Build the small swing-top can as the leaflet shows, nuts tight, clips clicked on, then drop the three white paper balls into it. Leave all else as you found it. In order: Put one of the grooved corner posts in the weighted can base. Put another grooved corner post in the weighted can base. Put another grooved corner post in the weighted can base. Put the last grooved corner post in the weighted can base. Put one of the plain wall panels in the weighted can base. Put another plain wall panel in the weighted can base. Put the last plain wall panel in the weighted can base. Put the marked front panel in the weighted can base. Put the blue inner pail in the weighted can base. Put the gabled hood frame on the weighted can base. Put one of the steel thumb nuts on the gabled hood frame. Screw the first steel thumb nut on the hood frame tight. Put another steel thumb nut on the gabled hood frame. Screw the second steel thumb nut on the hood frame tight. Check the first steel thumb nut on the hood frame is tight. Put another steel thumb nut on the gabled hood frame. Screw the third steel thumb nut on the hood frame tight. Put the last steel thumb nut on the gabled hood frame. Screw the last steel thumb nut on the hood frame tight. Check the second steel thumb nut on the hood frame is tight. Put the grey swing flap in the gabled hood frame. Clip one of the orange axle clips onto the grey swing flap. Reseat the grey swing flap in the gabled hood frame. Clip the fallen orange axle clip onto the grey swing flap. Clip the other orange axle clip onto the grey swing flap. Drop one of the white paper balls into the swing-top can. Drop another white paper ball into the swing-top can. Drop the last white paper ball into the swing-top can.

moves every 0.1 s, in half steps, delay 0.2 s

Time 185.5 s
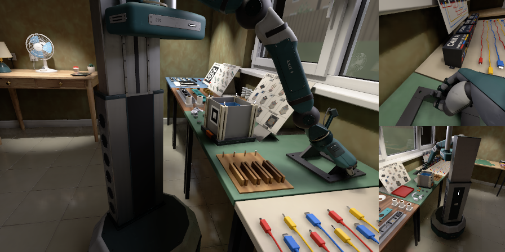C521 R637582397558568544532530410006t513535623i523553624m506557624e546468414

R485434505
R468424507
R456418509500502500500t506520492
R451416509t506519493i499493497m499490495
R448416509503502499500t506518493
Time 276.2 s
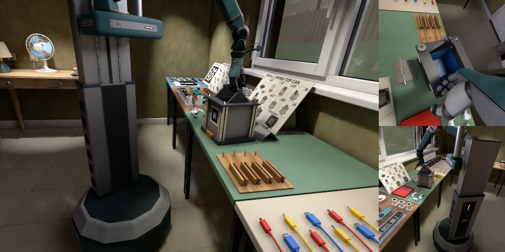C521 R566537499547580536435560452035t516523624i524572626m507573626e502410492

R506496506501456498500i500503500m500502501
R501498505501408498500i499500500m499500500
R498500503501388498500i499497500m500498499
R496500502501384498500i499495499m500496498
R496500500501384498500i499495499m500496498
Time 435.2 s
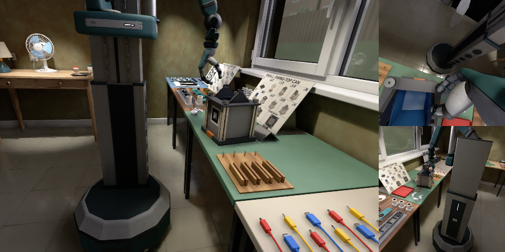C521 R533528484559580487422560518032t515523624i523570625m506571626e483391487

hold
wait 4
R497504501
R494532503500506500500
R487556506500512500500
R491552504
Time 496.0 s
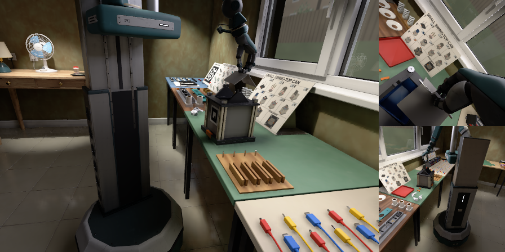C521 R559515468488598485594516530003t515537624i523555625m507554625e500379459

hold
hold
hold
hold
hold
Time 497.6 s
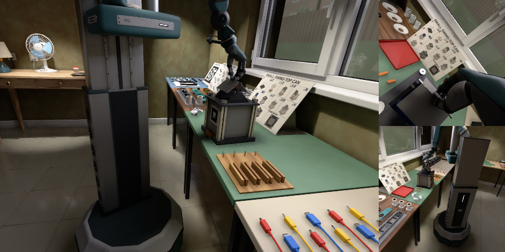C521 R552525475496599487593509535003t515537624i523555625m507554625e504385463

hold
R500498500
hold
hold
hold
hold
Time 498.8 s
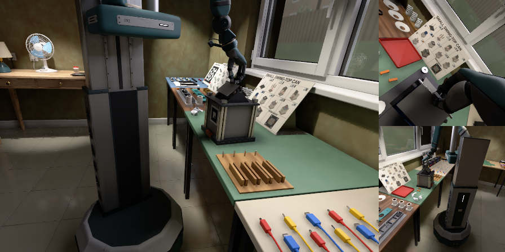C521 R553528475493599486593512535003t515537624i523555625m507554625e507387464

R500508500
R500508500
R500508500500500500500
R500508500
R500510500
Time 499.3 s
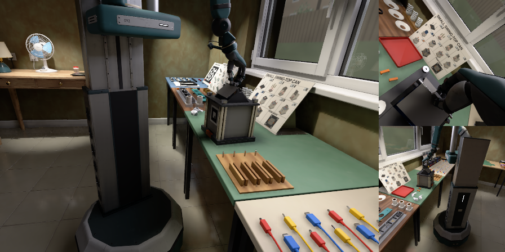C521 R553530475493599486593512535003t515537624i523555625m507554625e508389464

R500510500
hold
hold
hold
hold
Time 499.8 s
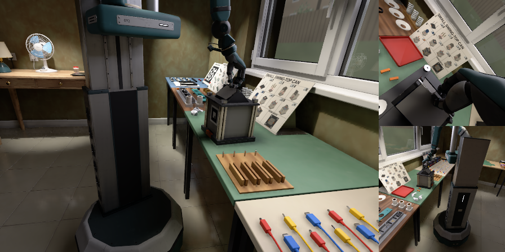C521 R553532475492599486593512535003t515537624i523555625m507554625e510391465

hold
Ri499494498m499491496
hold
hold
Rt500508498i500497499m500495498
Rt500501500i500500499m500500499
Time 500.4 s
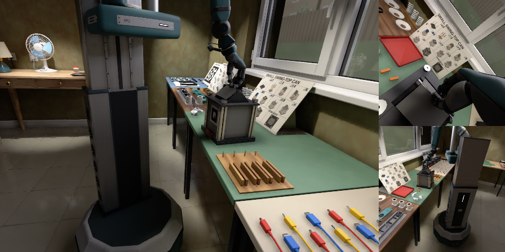C521 R553532475492599486593512535003t515537624i523555625m506554625e510391465

Rt500498500i500502500m500502500
Rt500496500i500505500m500505500
Rt500492500i500509501m500511500
hold
Rt500496500
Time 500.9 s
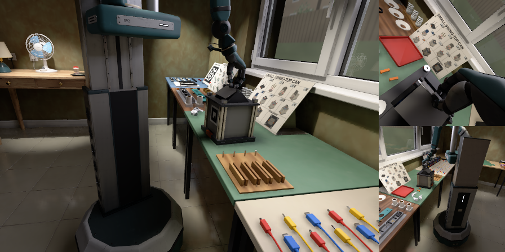C521 R553532475493599486593512535010t515533625i523558625m507557625e509391465

Rm500502500
hold
hold
R500490500
R500472500
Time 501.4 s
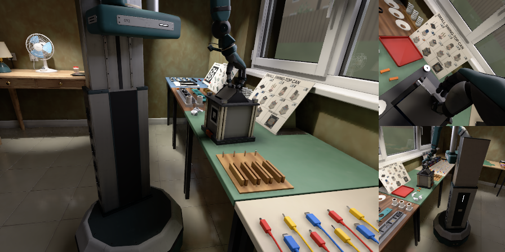C521 R553532475493599486593512535022t515528625i523565626m507566625e510391465

R498458499
R498454499
R500466500
R500484500
R500496500
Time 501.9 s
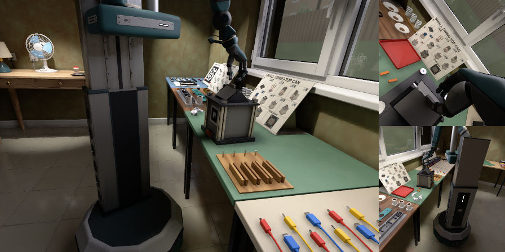C521 R553523475493599486593512535022t515528625i523565626m507566625e504385464

hold
hold
Rt500499500i500502500m500499500
Rt499491501i499512502m499492494
Rt499477502i497527502m498479476
Rt500467500i496534499m499478459
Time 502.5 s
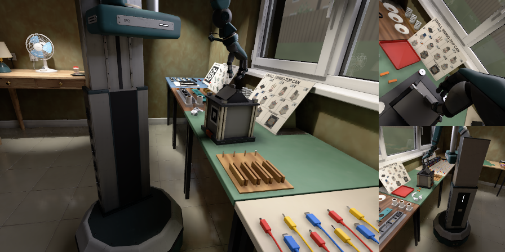C521 R553522475493599486593512535023t515528625i523566626m507565625e503383463

Rt501468497i493529496m500487461
Rm501497475
Rm501500490
Rm501500495
Rm500501496
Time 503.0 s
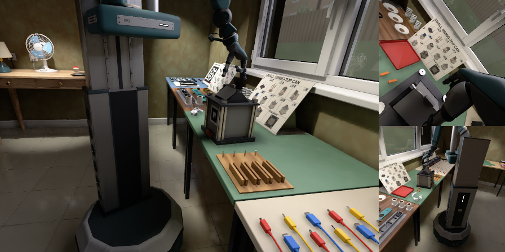C521 R553522475493599486593512535069t515490624i516605624m506543579e503383463

R512504503t500517501i499489501m500501497
R534512506503504499500
R558520511505508496500t500515501i500487501
R580526514506510494500t500512500i500487500
R593532515507510495500t500513500i500487500
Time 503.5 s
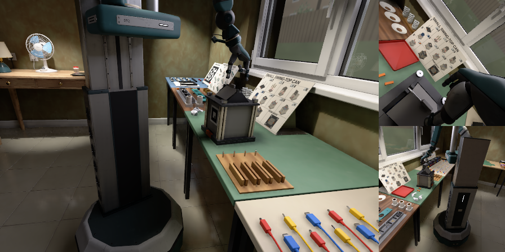C521 R558524476493599488594511533052t516503624i515595625m506544574e505385464

R597532517508512493500t500507500i500488500
R597532517508512493500t500504500i500495500
R595532516508510493500t500503500i500495500
R584528514507510492500i500496500
R566522510506508494500
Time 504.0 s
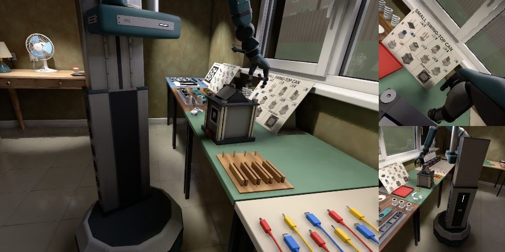C521 R583533481496600495597505524033t516514624i515580625m506544574e515400465

R541512505505504496500t500502500i500497500
R517504503502502497500t500507499i500492499m500500498
R504500500t500502500i500497500m500500499
Rt500499500i500502500m500500501
Rm500500501
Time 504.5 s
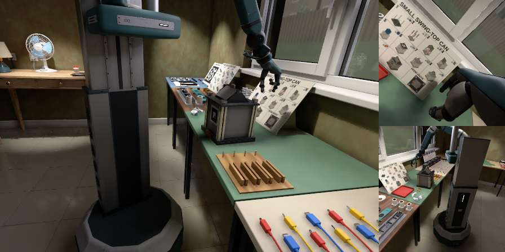C521 R596537483499600499598501519024t515519624i515573625m506544573e521411466

B498500499
Rt500499500 B491500495
B481500489
B471500483
B462501478
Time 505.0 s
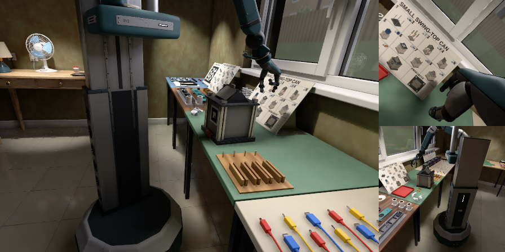C521 R595537484500600500598501518028t515517624i515576625m506544574e520411466

R498498499 B453501472
B447502470
B441502467
B436502465
R500500500 B433502463
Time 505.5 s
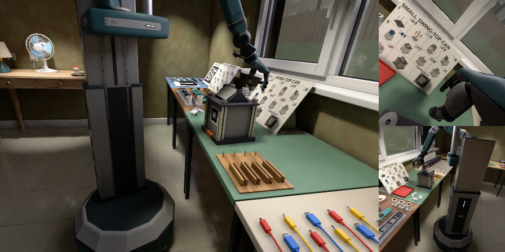C521 R582537488500600499600500508028t515517624i515576625m506544574e507411477

B432502461
B433503462
B434503462
B437502466
B442502470
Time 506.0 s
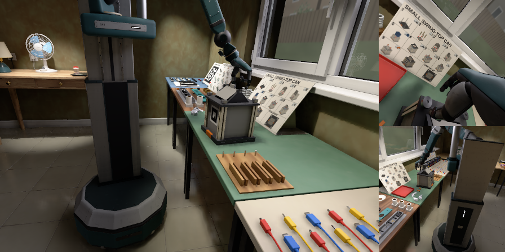C521 R565537497500600499600500494028t515517624i515576625m506544574e489411497

B449502471
B456501475
B464501481
B473501485
R500500500 B482501491
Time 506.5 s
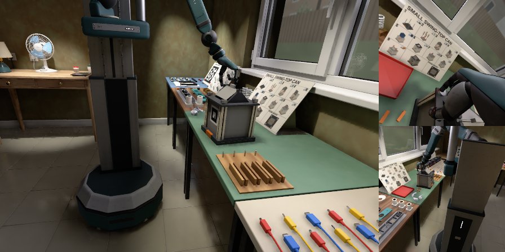C521 R553537505500600499599500483028t515517624i515576625m506544574e476411515

B492500497
hold
hold
hold
hold
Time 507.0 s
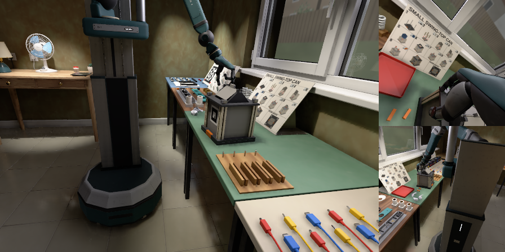C521 R549537509500600499598500481028t515517624i515576625m506544574e473411521

B500500500
hold
hold
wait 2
R500522500
R498550499500498500500
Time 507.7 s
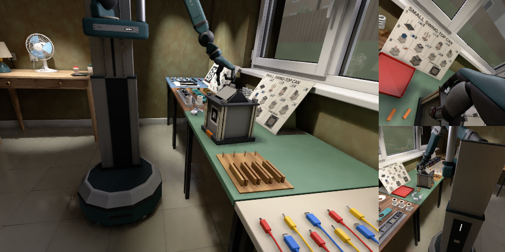C521 R549537509500600499598500481028t515517624i515576625m506544574e473411521

R498576499497498501500
R501590498498496499500
R498598499497496498500
R498598499497496498500
R498598499497496501500
